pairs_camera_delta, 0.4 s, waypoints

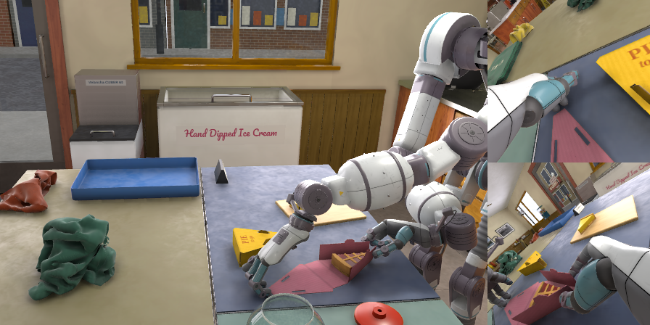R 373 250 1293, -83 48 -29, -47 -31 83, 15, tips 21 37 154, 22 91 155, 9 54 91. L 94 321 1172, 13 93 35, 86 -28 43, 0, tips 83 -118 99, 33 -100 130, 7 -104 137. Base. Camera 722, 3 -93 -36

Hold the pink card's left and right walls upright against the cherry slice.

R: position x=+0 y=+0 z=+0 grip=-1 thumb thumb_x=+1 thumb_y=+1 thumb_z=-1 index index_x=+0 index_y=-2 index_z=-1 middle middle_x=+0 middle_y=+0 middle_z=-1 | L: position x=+3 y=+2 z=+2 rotation rx=+0.2 ry=+0.1 rz=-0.3 index index_x=+0 index_y=+0 index_z=+0 middle middle_x=+0 middle_y=+0 middle_z=+1 | base forward=+0 left=+0 turn_left=+0.0
